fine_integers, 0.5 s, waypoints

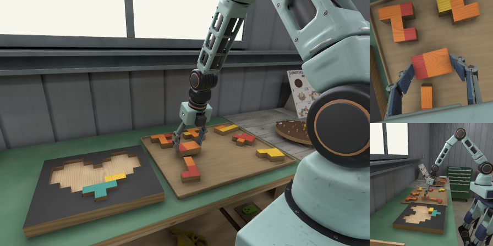R 537 -132 52, 29 -7 -95, -24 -97 0, 88. Camera -15 362 438, 70 -60 -37, -64 -77 3
53699,-13214,5222,30456,-3631,4725,8845

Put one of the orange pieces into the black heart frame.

54483,-9527,11238,29421,-7504,4474,7996
